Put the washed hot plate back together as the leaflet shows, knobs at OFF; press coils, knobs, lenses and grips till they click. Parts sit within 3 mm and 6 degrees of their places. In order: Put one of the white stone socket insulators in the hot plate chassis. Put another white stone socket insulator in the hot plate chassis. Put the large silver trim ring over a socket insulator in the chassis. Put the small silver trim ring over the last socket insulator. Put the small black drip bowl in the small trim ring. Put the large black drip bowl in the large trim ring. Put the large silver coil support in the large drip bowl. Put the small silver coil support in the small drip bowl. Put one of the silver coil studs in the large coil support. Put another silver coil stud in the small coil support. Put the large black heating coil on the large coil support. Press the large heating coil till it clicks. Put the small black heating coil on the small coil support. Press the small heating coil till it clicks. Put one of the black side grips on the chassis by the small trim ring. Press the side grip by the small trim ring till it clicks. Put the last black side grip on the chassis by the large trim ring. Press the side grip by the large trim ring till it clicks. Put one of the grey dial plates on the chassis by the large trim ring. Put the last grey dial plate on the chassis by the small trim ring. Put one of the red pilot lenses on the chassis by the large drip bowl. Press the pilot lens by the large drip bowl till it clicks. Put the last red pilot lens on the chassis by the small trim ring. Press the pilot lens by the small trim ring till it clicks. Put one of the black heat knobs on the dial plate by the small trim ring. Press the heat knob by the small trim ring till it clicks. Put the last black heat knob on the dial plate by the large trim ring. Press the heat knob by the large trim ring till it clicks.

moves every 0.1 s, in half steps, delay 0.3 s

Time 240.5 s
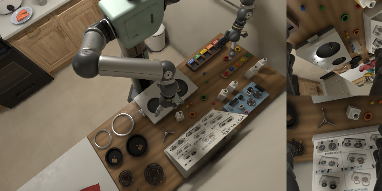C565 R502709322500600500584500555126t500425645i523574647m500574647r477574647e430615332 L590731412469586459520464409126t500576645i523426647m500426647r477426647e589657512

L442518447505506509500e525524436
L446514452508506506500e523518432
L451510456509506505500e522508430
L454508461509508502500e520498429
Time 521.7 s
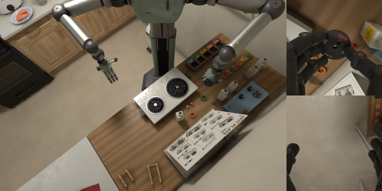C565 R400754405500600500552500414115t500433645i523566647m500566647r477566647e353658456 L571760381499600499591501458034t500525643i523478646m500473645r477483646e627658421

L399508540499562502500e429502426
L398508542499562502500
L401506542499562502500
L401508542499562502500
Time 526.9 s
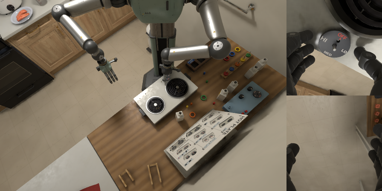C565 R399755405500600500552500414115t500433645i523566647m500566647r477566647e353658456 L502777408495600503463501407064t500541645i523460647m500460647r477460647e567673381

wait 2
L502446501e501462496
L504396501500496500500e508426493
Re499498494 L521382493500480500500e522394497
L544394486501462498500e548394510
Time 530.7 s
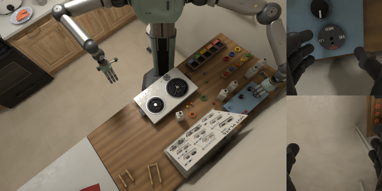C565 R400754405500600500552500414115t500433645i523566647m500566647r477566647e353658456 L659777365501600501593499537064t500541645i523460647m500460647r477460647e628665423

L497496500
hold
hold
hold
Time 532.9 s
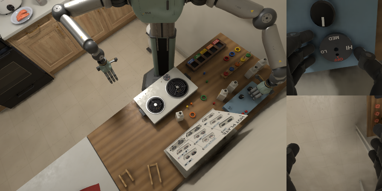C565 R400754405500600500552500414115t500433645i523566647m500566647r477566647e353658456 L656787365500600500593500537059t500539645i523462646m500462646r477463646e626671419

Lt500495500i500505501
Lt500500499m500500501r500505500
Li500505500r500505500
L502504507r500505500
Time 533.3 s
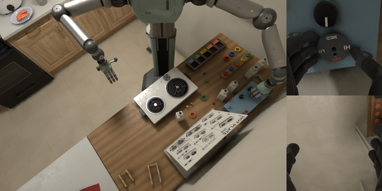C565 R400754405500600500552500414115t500433645i523566647m500566647r477566647e353658456 L656787365500600500593500537051t500534645i523465646m500465646r477467646e626671419

Li500505500r500505500
Li500505500r500504500
Lt500501501i500505500r500504500
Li500505500r500504500
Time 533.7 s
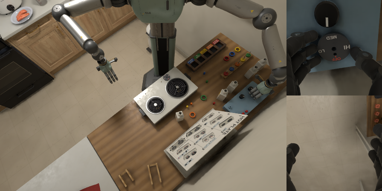C565 R400754405500600500552500414115t500433645i523566647m500566647r477566647e353658456 L656787365500600500593500537052t500535644i523468646m500465647r477472646e626671420

Li500505500r500504500
Li500505500r500505500
Li500505500r500499500
Li500501500r500499500
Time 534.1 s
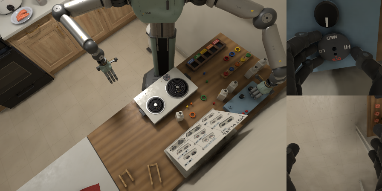C565 R400754405500600500552500414115t500433645i523566647m500566647r477566647e353658456 L656787365500600500593500537053t500536645i523473646m500465647r477476646e626671420

Lt500484496i500507498m500508499r500507498
Lt500470490i500514496m500515497r500515495
Lt500462484i500520493m500521495r500520493
Lt500465486
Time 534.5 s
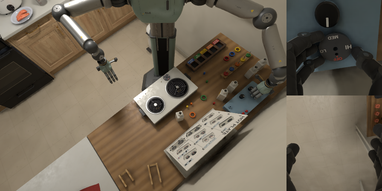C565 R400754405500600500552500414115t500433645i523566647m500566647r477566647e353658456 L656786365500600500593500537053t500536645i523476647m500465647r477478647e626671420

Lt500470489i500518494m500518496r500517494
Lt500473489i500517495m500514497r500516495
Lt500472489
Lt500471488m500513497r500517494
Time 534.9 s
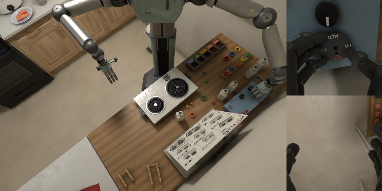C565 R399754405500600500552500414115t500433645i523566647m500566647r477566647e353658456 L656786365501600500593499537035t500526642i523479645m500474644r477483645e626670420

hold
Lt500469487i500518494m500514497r500517493
hold
hold
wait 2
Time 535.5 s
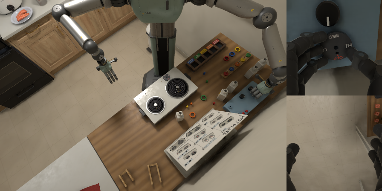C565 R399755405500600500552500414115t500433645i523566647m500566647r477566647e353658456 L656786365501600500593500537035t500527643i523480646m500475644r477484646e626670420

hold
hold
hold
hold
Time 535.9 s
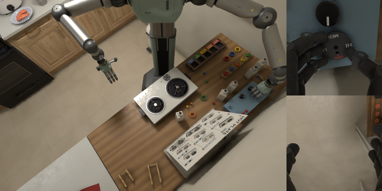C565 R399754405500600500552500414115t500433645i523566647m500566647r477566647e353658456 L656786365501600500593499537035t500527643i523480646m500475645r477484646e626670420

hold
hold
L502502504
L502488504
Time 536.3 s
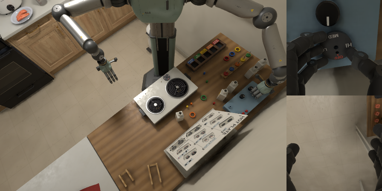C565 R399754405500600500552500414115t500433645i523566647m500566647r477566647e353658456 L656786365501600500593499537035t500527643i523480646m500475645r477484646e626670420

L502456504
L499424504
L495402506
L491392505
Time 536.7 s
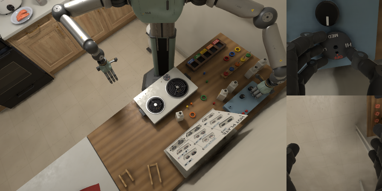C565 R400754405500600500552500414115t500433645i523566647m500566647r477566647e353658456 L657784365501600500593499537034t500526643i523479646m500474645r477483646e627668422

L471400505
L448418505
L422446505
L404480506
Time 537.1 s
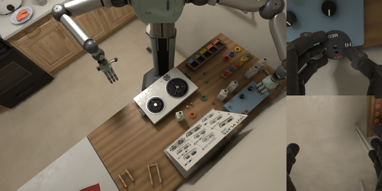C565 R400754405500600500552500414115t500433645i523566647m500566647r477566647e353658456 L656766365502600500593499537034t500526643i523479647m500474645r477483646e632661428

L394498506e501494506
L393504507e498492496
L393506507
L393506507
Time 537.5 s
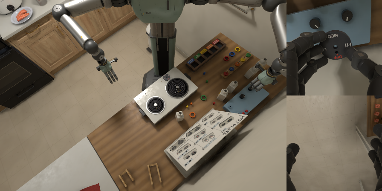C565 R400754405500600500552500414115t500433645i523566647m500566647r477566647e353658456 L638755366502600500593498537034t500526643i523479647m500474645r477483646e635658435

L393506507
L391506506499500502500
L393506507
L393506507e477494454
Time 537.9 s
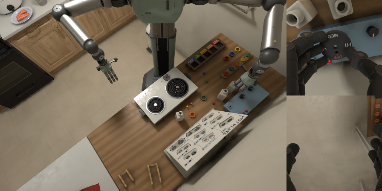C565 R400754405500600500552500414115t500433645i523566647m500566647r477566647e353658456 L615756367502600500593498537034t500526643i523479647m500474645r477483646e633657432

L394506506e472492445
L394504506e467496441
L393506507e460500438
L393506507e452502434
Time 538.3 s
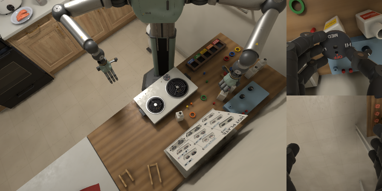C565 R400754405500600500552500414115t500433645i523566647m500566647r477566647e353658456 L595758368501600500593499537034t500526643i523479647m500474645r477483646e630657426

L393506507e446500432
L395506507
L393504507
L395504507
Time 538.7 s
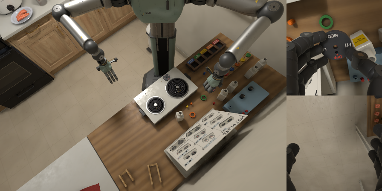C565 R400754405500600500552500414115t500433645i523566647m500566647r477566647e353658456 L571759369501600500593499537034t500526643i523479647m500474645r477483646e622656412

L393506507499500502500
L391506506e413510439
L394506506e408504443
L394504506e404510450
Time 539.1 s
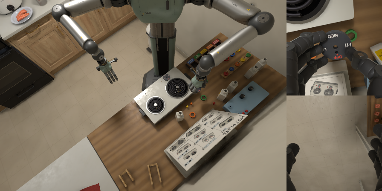C565 R400754405500600500552500414115t500433645i523566647m500566647r477566647e353658456 L545761371501600500593499537034t500526643i523479647m500474645r477483646e604659395

L394504508e404512457
L397504508499500502500
L395506507
L394504506e390494475
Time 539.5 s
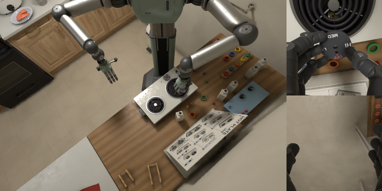C565 R399754405500600500552500414115t500433645i523566647m500566647r477566647e353658456 L522762372501600500593499537034t500526643i523479647m500474645r477483646e584660385

L393506507e385490481
L393504507e391500490
L394506508499500502500e393516497
L395504507e392512504
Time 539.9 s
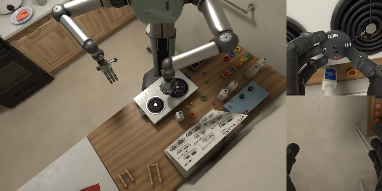C565 R399754405500600500552500414115t500433645i523566647m500566647r477566647e353658456 L499764373501600500593499537034t500526643i523479647m500474645r477483646e561660379

L398506506
L403508507
L427524506
L456532504
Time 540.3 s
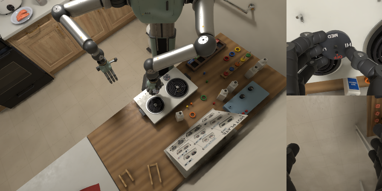C565 R399754405500600500552500414115t500433645i523566647m500566647r477566647e353658456 L475765374501600499593499537034t500526643i523479647m500474645r477483646e539662380

L483524502
L499508502
hold
hold
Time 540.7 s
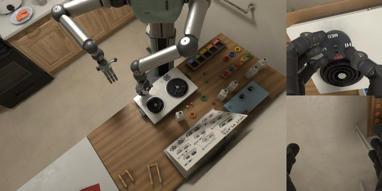C565 R399755405500600500552500414115t500433645i523566647m500566647r477566647e353658456 L461771375501600500593499537034t500526643i523479647m500474645r477483646e527667383

hold
hold
hold
L505498504
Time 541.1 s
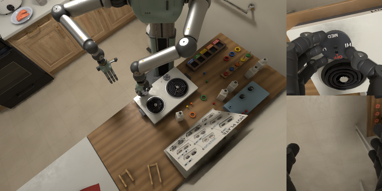C565 R400754405500600500552500414115t500433645i523566647m500566647r477566647e353658456 L461771375500600499593500537034t500526643i523479647m500474645r477483646e527667383

hold
L504498501
hold
hold
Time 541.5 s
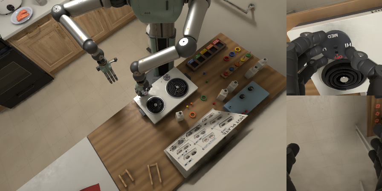C565 R399755405500600500552500414115t500433645i523566647m500566647r477566647e353658456 L461771375500600499593500537034t500526643i523479647m500474645r477483646e527667383

L503504502499502502500
L504508501499502504500
L507506501500502503500
hold
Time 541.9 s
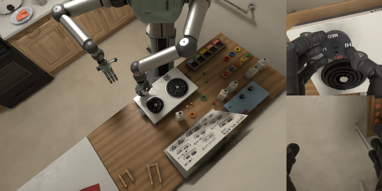C565 R399755405500600500552500414115t500433645i523566647m500566647r477566647e353658456 L461771375500600499593500537034t500526643i523479647m500474645r477483646e527667383

hold
hold
L500504503
L500510503
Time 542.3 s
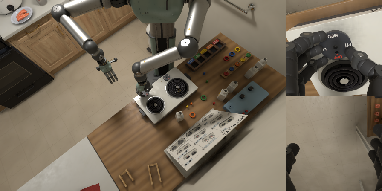C565 R399755405500600500552500414115t500433645i523566647m500566647r477566647e353658456 L462773375499600499593502536034t500526643i523479647m500474645r477483646e529668383

L500516503499500502500
L502518501
L503518502
L503516502
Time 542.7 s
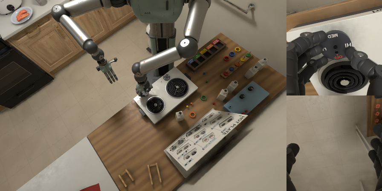C565 R399755405500600500552500414115t500433645i523566647m500566647r477566647e353658456 L461774375499600499593502536034t500526643i523479647m500474645r477483646e528670383

L503510502
hold
hold
hold
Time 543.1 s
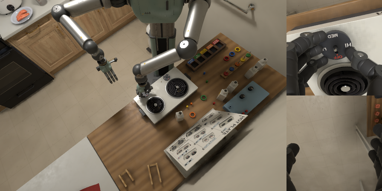C565 R399755405500600500552500414115t500433645i523566647m500566647r477566647e353658456 L461778375498600499593502536034t500526643i523479647m500474645r477483646e528672384

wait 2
Lt500479492i500510496m500508498r500508496
Lt500499500i500494500m500496501r500491500
Lt500513502i500483500m500488501r500479501
Lt500517502i500481500m500487501r500477501
Li500486500r500484500
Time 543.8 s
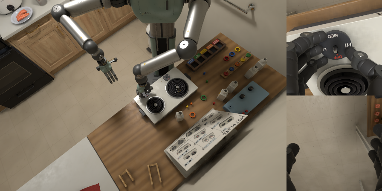C565 R399755405500600500552500414115t500433645i523566647m500566647r477566647e353658456 L461778375498600499593502536034t500526643i523479647m500474645r477483646e528672384

Li500494500
Lt500503500r500498500
hold
hold
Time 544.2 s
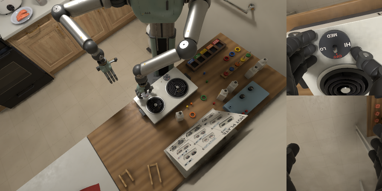C565 R399755405500600500552500414115t500433645i523566647m500566647r477566647e353658456 L461778375498600499593502536060t500539645i523461647m500461647r477461647e528672384

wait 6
L502496501
L502486501
L503478502
L503482502
hold
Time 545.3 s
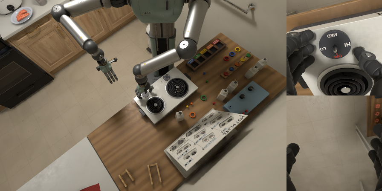C565 R399755405500600500552500414115t500433645i523566647m500566647r477566647e353658456 L461777375498600499593502536063t500541645i523461647m500460647r477460647e528671384

hold
hold
hold
hold
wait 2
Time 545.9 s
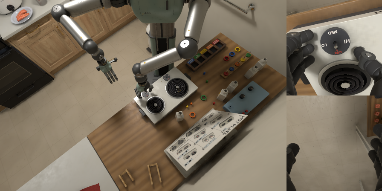C565 R399755405500600500552500414115t500433645i523566647m500566647r477566647e353658456 L461775375498600499593502536063t500541645i523461647m500460647r477460647e529670383

Lt500502501i500496501m500498501r500497500
Lt500511503i500485501m500490502r500486501
Lt500520503i500460496m500478502r500460496
Lt500528500i500450488m500472499r500449488
Lt500524498i500460485m500476498r500460485
Lt500516497
Lt500509498i500489492r500489492
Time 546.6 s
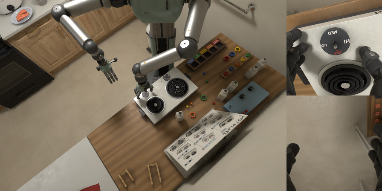C565 R399755405500600500552500414115t500433645i523566647m500566647r477566647e353658456 L461775375498600499593502536092t500554648i523433647m500445649r477433647e529670383

Li500493495
Li500495496
L516478500500506500500t500497500i500497497m500504500r500497498
L537440496501516498500t500493500m500507500e527452485
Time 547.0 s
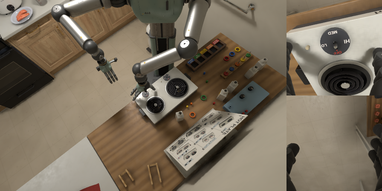C565 R399755405500600500552500414115t500433645i523566647m500566647r477566647e353658456 L461775375498600499593502536126t500574646i523402633m500426647r477402632e529670383

L568432488501524496500t500490499m500510499
L603462482502532494500t500490499m500510499
L624490478504536495500t500491499m500510499
L632498474504538495500t500492500m500510500e597476490
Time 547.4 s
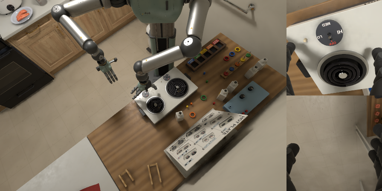C565 R399755405500600500552500414115t500433645i523566647m500566647r477566647e353658456 L466768374499600499596501528121t500570646i523398629m500432647r477397629e532666382

L630498477502538494500t500494500m500510500e591470498
L630496477503538492500t500494500m500511500e586472504
L629496479505538494500t500493500m500511500e584474510
L627496478505538494500t500492499m500511500
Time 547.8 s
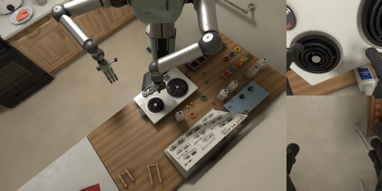C565 R400755405500600500552500414115t500433645i523566647m500566647r477566647e353658456 L496765368503600500600497498095t500559645i523398629m500446647r477397629e557656379

L631496476505538494500t500492499m500512500
L627498478505536497500t500492500m500512500
L630498477505538497500t500491500m500512500
L627496478505538494500t500491500m500512500e572496528
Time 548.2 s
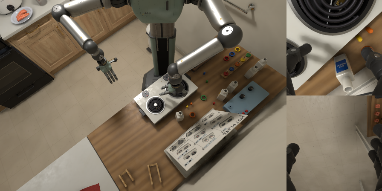C565 R399754405500600500552500414115t500433645i523566647m500566647r477566647e353658456 L523764363508600502595493470074t500551645i523398629m500460646r477397629e576651382

L631496476505538494500t500491500m500512500
L627498478507536495500t500491500m500510500e565506534
L627496478507538495500t500490500m500505500e560508534
L627496478507538495500t500489500m500503500e549508531
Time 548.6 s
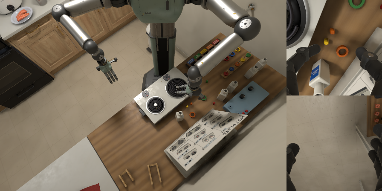C565 R399754405500600500552500414115t500433645i523566647m500566647r477566647e353658456 L551764357511599503583492444050t500542645i523398629m500474647r477397629e593649389

L627496475508538496500t500488500e545508530
L625498474508538496500t500488500
L623496467508538496500t500496499i500500501m500508498e520510516
Re501498493 L622496461508538496500t500486495i500502502m500524490r500503502e508512506
